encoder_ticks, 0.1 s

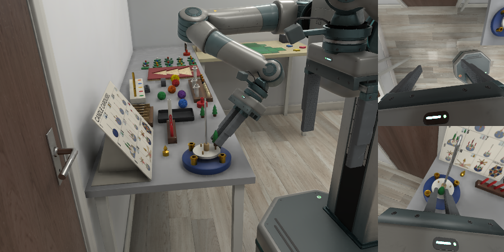R joints 92 3 -115 131 -139 97 -53, 501 44 78, 68 6 -73, 11 -99 1, 21. L joints 106 80 -84 125 105 -106 48, 414 441 260, 0 0 -100, 0 -100 0, 128. Torso joints 581. Base. Camera 766 892 541, -18 -89 -42, -97 22 -4
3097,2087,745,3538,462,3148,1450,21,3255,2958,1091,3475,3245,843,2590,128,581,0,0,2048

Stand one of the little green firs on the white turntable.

3089,2083,736,3529,455,3147,1451,0,3255,2958,1091,3475,3245,843,2591,128,581,0,0,2048
